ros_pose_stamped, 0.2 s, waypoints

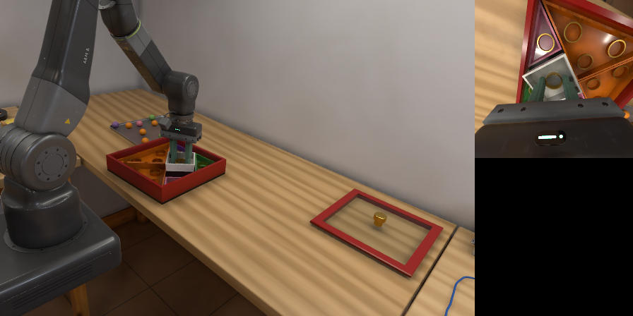R 453 28 67, 0 -1 -100, -45 89 0, 34. Base. Camera -121 -704 538, 67 59 -44, 69 -72 9
pose: {position: {x: 0.4532, y: 0.0279, z: 0.0671}, orientation: {x: 0.232, y: -0.973, z: 0.003, w: 0.002}}
gripper: {position: 0.0345}
base: {forward: 0.0000, left: 0.0000, turn_left: 0.000}

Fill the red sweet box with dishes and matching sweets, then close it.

pose: {position: {x: 0.4531, y: 0.0284, z: 0.0515}, orientation: {x: 0.237, y: -0.972, z: 0.005, w: -0.001}}
gripper: {position: 0.0247}
base: {forward: 0.0000, left: -0.0001, turn_left: 0.000}
